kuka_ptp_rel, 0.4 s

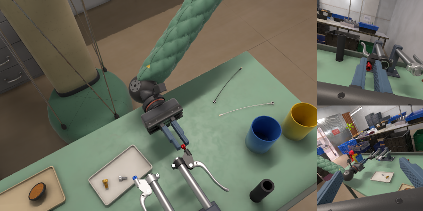R joints -24 27 19 139 -92 45 -35, 520 -294 326, 72 69 -7, 68 -72 -18, 110. L joints 66 39 -114 101 -38 -78 -57, 818 163 117, 100 0 0, 0 -100 0, 15. Torso joints 848. Camera 1054 4 777, -48 22 -85, 51 86 -6

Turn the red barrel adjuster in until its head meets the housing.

R: PTP_REL {A1 0.15, A2 0.04, A3 -0.14, A4 -0.11, A5 -0.11, A6 0.00, A7 0.08}
L: PTP_REL {A1 -0.84, A2 -0.55, A3 -0.45, A4 -1.82, A5 -0.78, A6 0.27, A7 1.39}
